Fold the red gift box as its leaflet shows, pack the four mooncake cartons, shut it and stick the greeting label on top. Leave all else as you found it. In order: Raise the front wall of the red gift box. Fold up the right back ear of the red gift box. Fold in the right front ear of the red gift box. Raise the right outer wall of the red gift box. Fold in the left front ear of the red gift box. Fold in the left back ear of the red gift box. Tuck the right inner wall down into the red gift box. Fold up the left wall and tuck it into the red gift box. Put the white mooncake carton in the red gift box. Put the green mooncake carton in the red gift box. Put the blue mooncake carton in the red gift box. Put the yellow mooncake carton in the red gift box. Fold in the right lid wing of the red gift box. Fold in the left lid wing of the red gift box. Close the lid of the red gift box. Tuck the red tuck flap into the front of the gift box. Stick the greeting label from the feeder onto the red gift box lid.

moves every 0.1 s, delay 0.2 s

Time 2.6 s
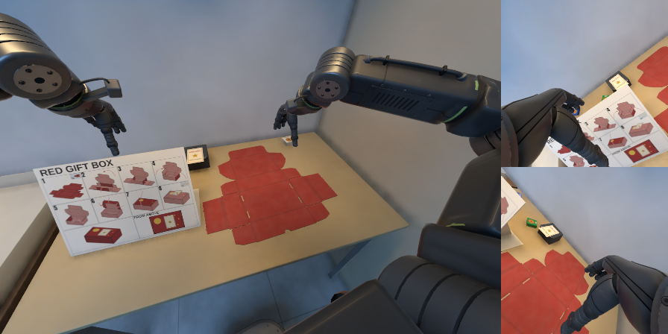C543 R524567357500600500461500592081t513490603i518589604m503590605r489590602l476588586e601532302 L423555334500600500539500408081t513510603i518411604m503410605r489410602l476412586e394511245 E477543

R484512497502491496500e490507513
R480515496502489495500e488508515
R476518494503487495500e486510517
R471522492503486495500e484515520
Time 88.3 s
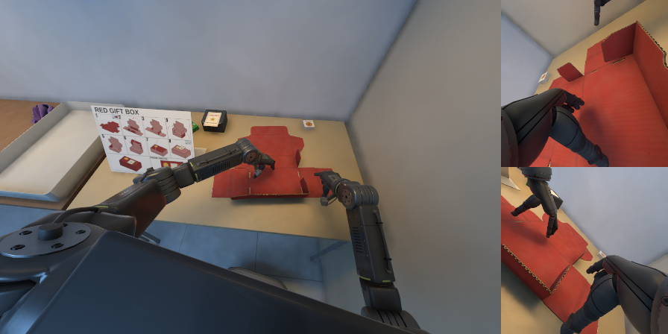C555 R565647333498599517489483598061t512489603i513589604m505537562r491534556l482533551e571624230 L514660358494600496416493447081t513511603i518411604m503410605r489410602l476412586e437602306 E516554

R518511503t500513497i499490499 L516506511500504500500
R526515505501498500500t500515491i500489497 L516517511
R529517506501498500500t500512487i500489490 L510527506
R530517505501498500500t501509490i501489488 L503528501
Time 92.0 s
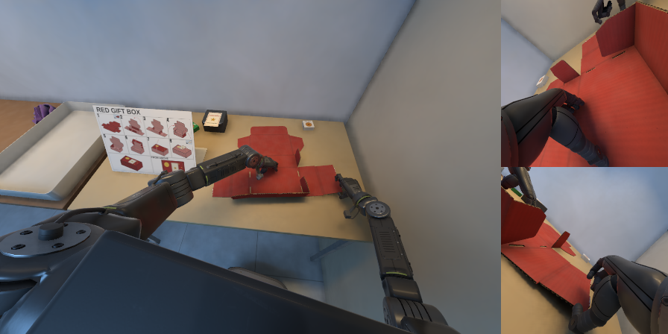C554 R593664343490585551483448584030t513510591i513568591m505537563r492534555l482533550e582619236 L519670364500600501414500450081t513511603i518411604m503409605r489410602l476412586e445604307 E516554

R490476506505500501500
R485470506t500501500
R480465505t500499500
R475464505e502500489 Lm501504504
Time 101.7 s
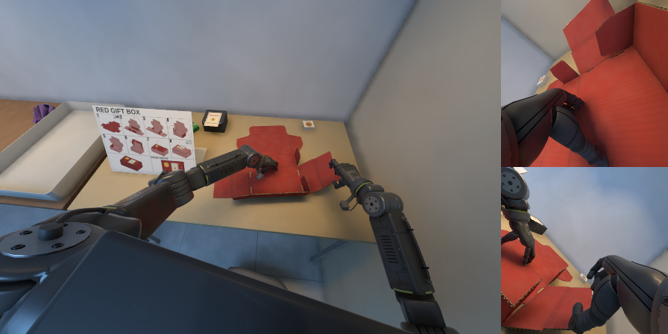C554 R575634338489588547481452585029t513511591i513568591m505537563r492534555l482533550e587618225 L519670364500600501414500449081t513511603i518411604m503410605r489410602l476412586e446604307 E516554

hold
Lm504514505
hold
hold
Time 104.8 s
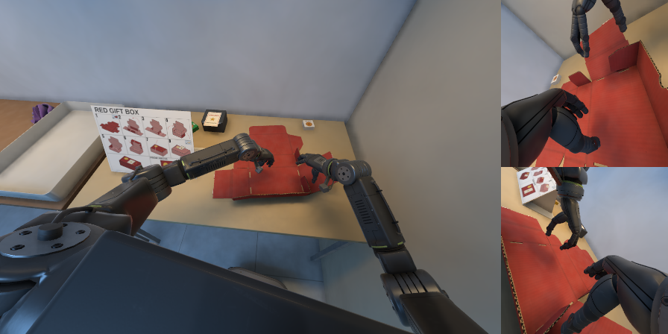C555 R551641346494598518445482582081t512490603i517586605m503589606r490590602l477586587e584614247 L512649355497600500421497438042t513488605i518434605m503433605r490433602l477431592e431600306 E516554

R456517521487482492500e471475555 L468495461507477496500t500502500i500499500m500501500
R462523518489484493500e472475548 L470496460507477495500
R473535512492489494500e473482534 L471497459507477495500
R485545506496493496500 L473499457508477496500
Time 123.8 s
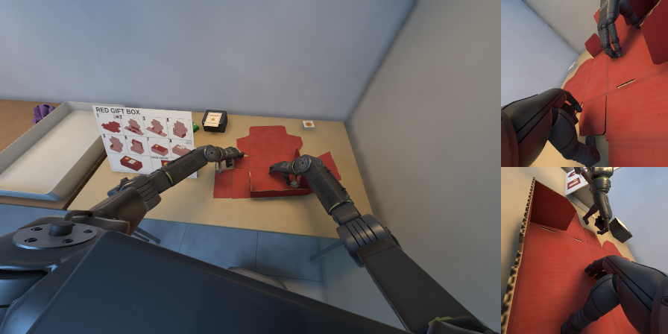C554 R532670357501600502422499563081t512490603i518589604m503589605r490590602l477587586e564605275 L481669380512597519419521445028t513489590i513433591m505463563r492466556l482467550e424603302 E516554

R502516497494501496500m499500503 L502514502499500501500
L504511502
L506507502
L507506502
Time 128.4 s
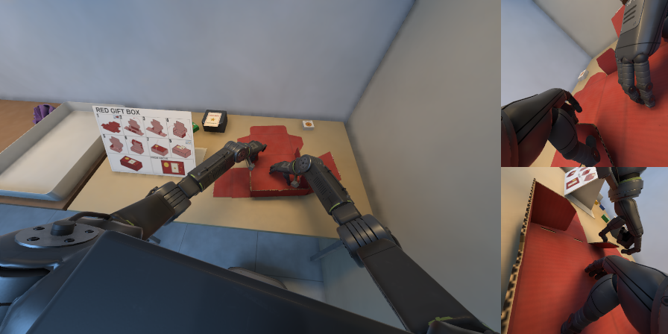C554 R532670357500600502423499564081t512490603i518589604m503590606r490590602l477587586e564605275 L507659383514596526429528435029t513489591i513433591m505463563r492466556l482467550e442610300 E516554

L485502509494519508500
L491503510493520510500
Rm500500501 L493503511493520511500
L495503510493520511500
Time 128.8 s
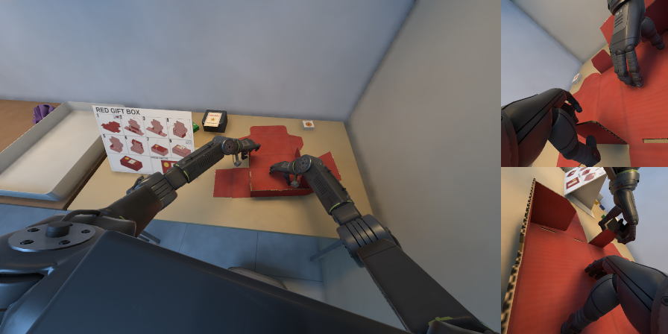C554 R532670357500600502423499564081t512490603i518589604m503589606r490590602l477587586e564605275 L499658384513597521417522449029t513489591i513433591m505463563r492466556l482467550e433605304 E516554

L495503509493519511500
L497502507495514508500
Rm500500503
hold
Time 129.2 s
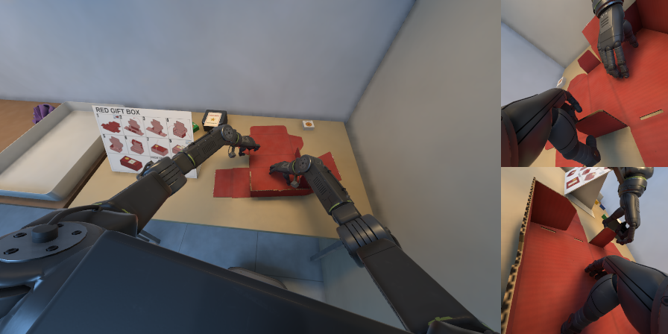C554 R532670357501600502423499564081t512490603i518589604m503590604r490590602l477587586e564605275 L497659386504599512406508467029t513489591i513433591m505463562r492466556l482467550e440598312 E516554

hold
hold
hold
Lm500500501
L500502501
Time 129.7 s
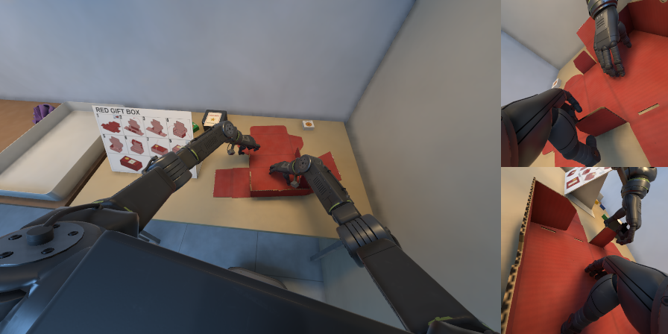C554 R532670357501600502423499564081t512490603i518589604m503590604r490590602l477587586e564605275 L497659386502599510404505471029t513489591i513433591m505463562r492466556l482467550e444595314 E516554

Rm501500504 Lt500497500i500503500
Lt500495500i500505500
Lt500495500
Rm500501503 Lt500496500i500505500
Li500505500
hold
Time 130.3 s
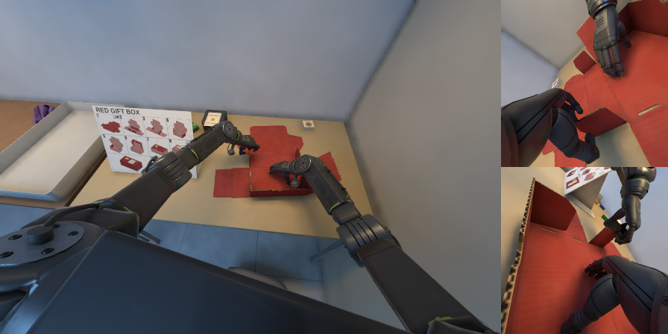C554 R532670357500600502423499564081t512490603i518589604m504590605r490590602l477587586e564605275 L497659386502599510404505471022t513485591i514437591m505463562r492466556l482467550e444595314 E516554

Lt501499500i501505500
Lt501498500i501505500
Lt501496500
Lt500496500i500505500
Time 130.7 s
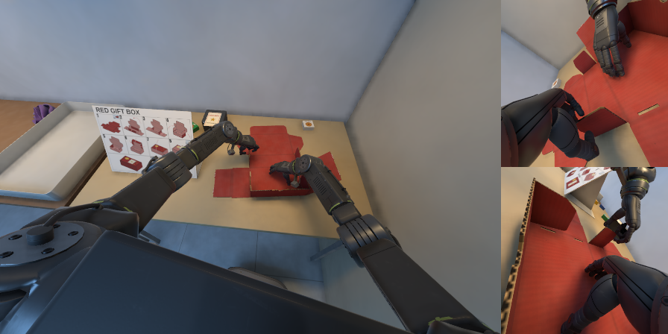C554 R532670357500600502423499564081t512490603i518589604m503590606r490590602l477587586e564605275 L497659386502599510404505471017t514483591i514443591m505463562r492466556l482467550e444595314 E516554

Rm500501502 Lt500496500i500504501
Lt500496500i500505500
Lt500496500i500505500
Lt500496500i501505500
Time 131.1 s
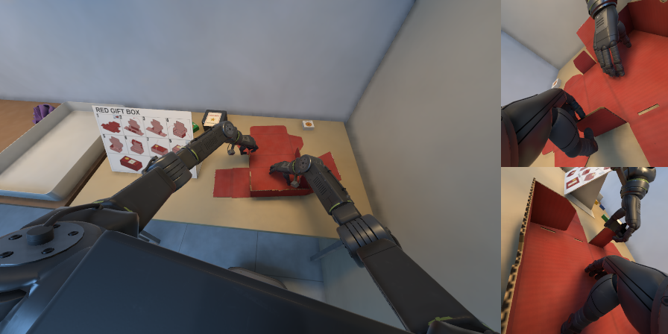C554 R532670357500600502423499564081t512490603i518589604m503590605r490590602l477587586e564605275 L497659386502599510404505471010t514478591i515448592m505463562r492466556l482467550e444595314 E516554

Lt500496500i500505500
Lt500496500i501505500
Rm500501502 Li500505500
Lt500496499
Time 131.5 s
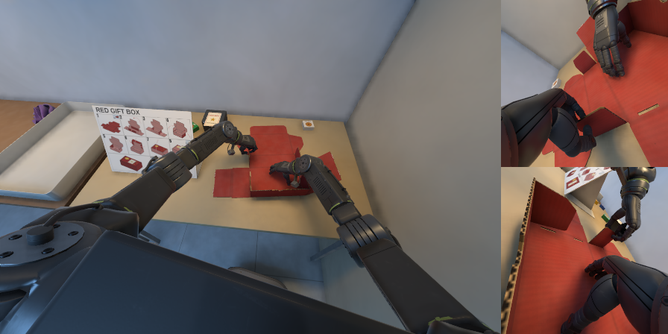C554 R532670357500600502423499564081t512490603i518589604m503590605r490590602l477587586e564605275 L497659386502599510404505471002t514473591i515454592m505463562r492466556l482467550e444595314 E516554

Lt500496500i500500499
Lt500495500i500499499
Lt501497498i501505497l501500499
Lt502490494i503512493m500500498r500500498l501500498
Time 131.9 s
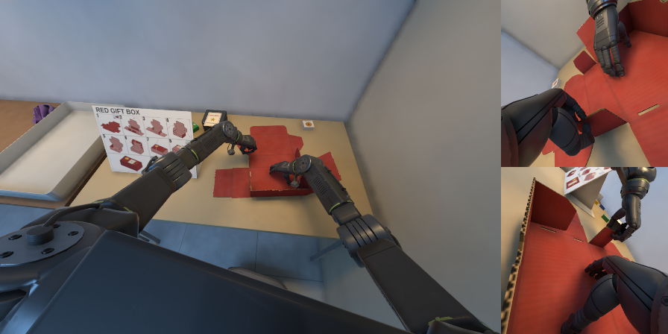C554 R532670357500600502423499564081t512490603i518589604m503590605r490590602l477587586e564605275 L497659386502599510404505471000t514470591i516456592m505464562r492466556l482467550e444595314 E516554

Lt503484489i504518487m500500497
Lt503482488i505518486r500500497l500500498
Lm500500497l500500498
Lr500500498
Lm500500497r500500498l501500498
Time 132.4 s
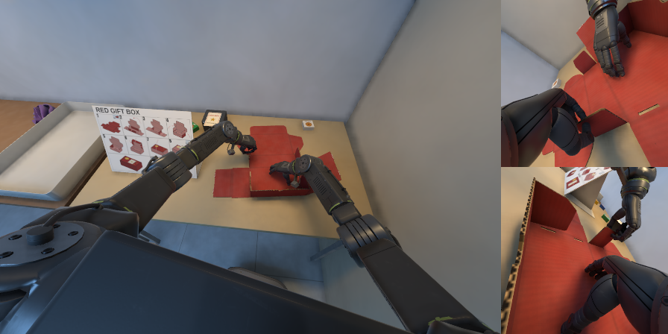C554 R532670357500600502423499564081t512490603i518589604m503590605r490590602l477587586e564605275 L497659386502599510404505472000t514469591i516457592m505463559r492466553l482467548e444595314 E516554

Li504518485r500500498
hold
Lm500500498r500500498l500500498
hold
hold
Li504518485m500500498r500499498l500499499
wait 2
Lm500499499r500499499l500499499
hold
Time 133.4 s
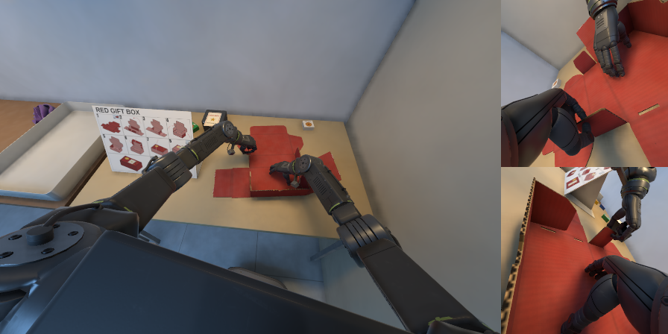C554 R532670357500600502423499564081t512490603i518589604m503590605r490590602l477587586e564605275 L497659386502599510404505472000t514469591i516457592m505463553r492466548l482466544e444595314 E516554

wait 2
Lr499499500
hold
Rm499501503 L499498494502500501500
L500493484505500502500
L500491473507500502500
L501492465509500502500
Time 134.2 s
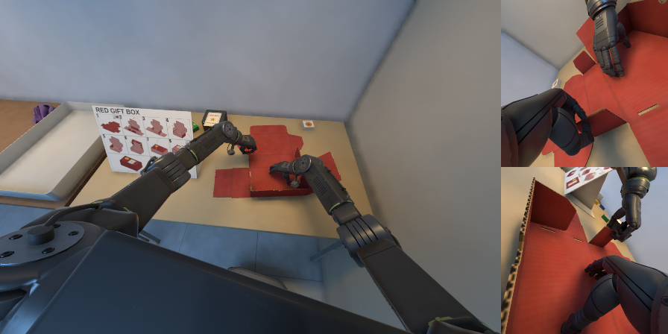C554 R532670357500600502423499564081t512490603i518589604m504590605r490590602l477587586e564605274 L497658385501599512404505472000t514469591i516457592m505462553r491464547l482465543e443596314 E516554

L502497461509500502500
L502502459509500503500
L502508459509500503500
L502514461509500503500
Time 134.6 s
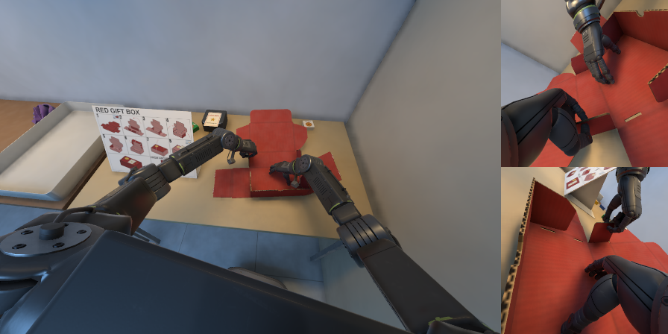C554 R532670357500600502423499563081t512490603i518589604m503589605r490590602l477587586e564605274 L497655375498598522404505472000t512469591i516457592m505462553r491464547l482465543e430600307 E516554

L501521465509500503500
L501527470508500503500
Rm500501502 L501524479506500502500
L500518489
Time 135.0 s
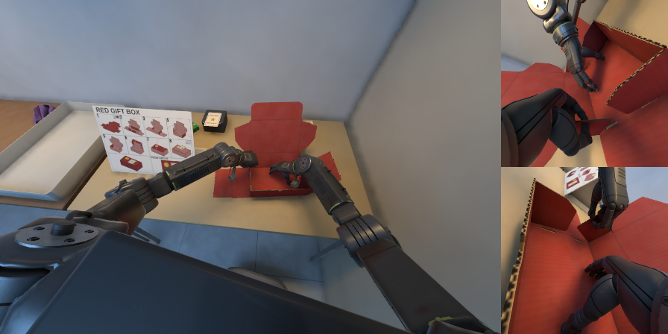C554 R532670357500600502423499564081t512490603i518589604m503590605r490590602l477587586e564605275 L498659364495594533404505472000t512469591i516457591m505462552r491464547l482465543e422604300 E516554

hold
L499507500t507481487i504517486
hold
hold
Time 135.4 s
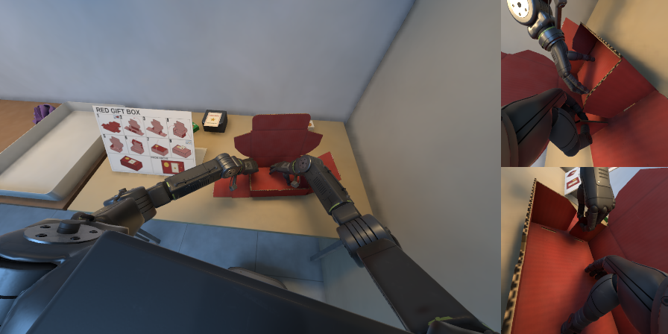C554 R532670357500600502423499564081t512490603i518589604m503591605r490590602l477587586e564605275 L498663360494593537404505473000t512469591i516458591m506462551r491464547l482465543e421607296 E516554

hold
Rm501500502
hold
Rm501499502
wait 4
Rm501498503
hold
Lt508481486i504516487
hold
hold
L499505502
hold
Rm501497503
hold
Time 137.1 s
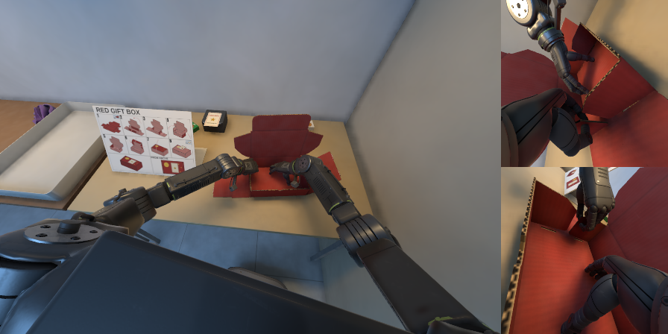C554 R532670357501600502423499564081t512490603i518589604m503591605r490590602l477587586e564605275 L498663360494592538404505473000t512469591i516458592m506461551r491464547l482465543e421607295 E516554

hold
hold
hold
Rm501497504
hold
hold
Rm501497503
Lt509480486
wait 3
R500513497t500502501i500499501r500499500l500499501
R501502496495500496500t500509501i500490501m500493500r500493500l500495503
R501486496496501498500i500491501m500488500r500488500l500491504
R503467494499503501500t500510501m501487500r500488500
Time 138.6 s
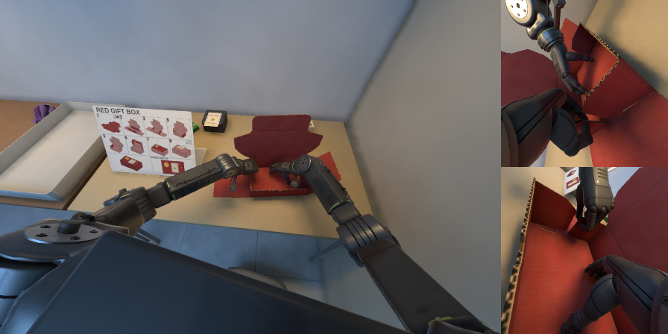C554 R532670357501600502423499564081t512490603i518589604m503590605r490590602l477587587e564605275 L498663360494593537404505473000t513469591i516458592m506461551r491464547l482465543e421607295 E516554

R505449493503506504500t501508500i500495500m501489500r500494500l500498501
R510441487507510506500t501503501i500494501m500502500r500497500l500499501
R514440483510514506500t500494498i500497500m500498500
R520445480511518505500t500498499i500499500m500498500
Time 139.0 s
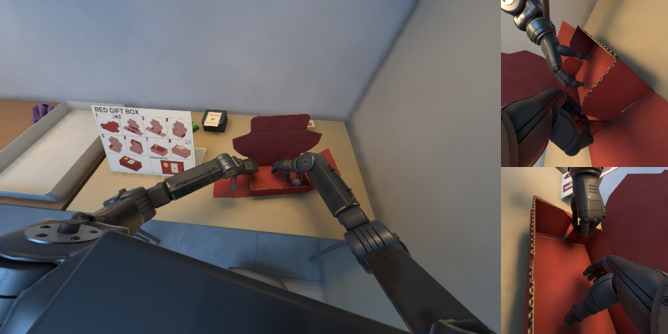C555 R533662354500600501425499566064t512502606i518579605m503578605r490577602l477579590e570607269 L498663359494593537404504473000t513469591i516458592m506462550r491464547l482465543e421607293 E516554

R526452479511520504500
R538463477511520504500t500503500
R549474476510519503500t500508501i500495500m500497500
R558485477509517502500t501520500i500489500m500494500
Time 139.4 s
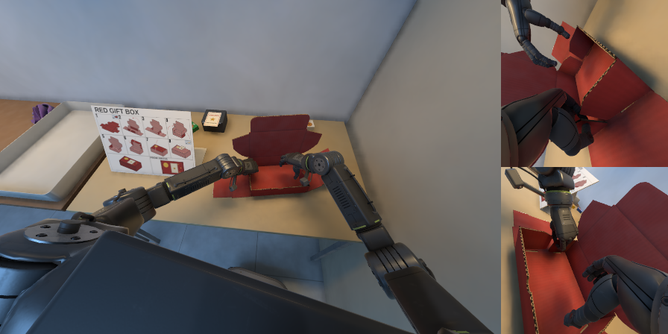C555 R538644349496599513438487577063t513500605i518576605m503576605r490576602l476578591e580611257 L498663359494593537404504473000t514469591i516458592m506461551r491464547l482465543e421607293 E516554

R563493480507515501500t500502500i500499500m500499500
R566500485505512501500t500495499i500505500m500502500
R568505490503510500500t499490499i500507500
R568507494501508500500
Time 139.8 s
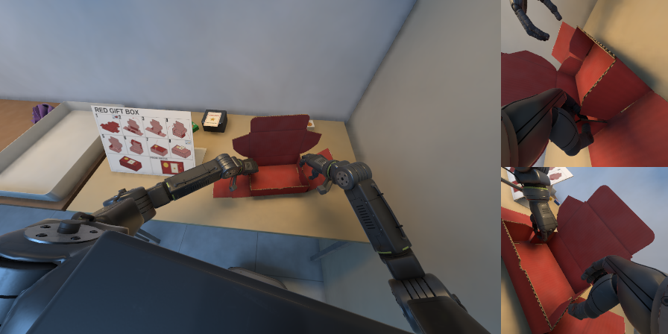C555 R555637343496597524455477586045t513513605i518568605m503572605r490576602l477578591e589613243 L498663359494593537404504473000t514469591i516458592m506461551r491464547l482465543e420607293 E516554

R568508496501507499500
R568508496500507499500
R564508496500507500500
R546506497
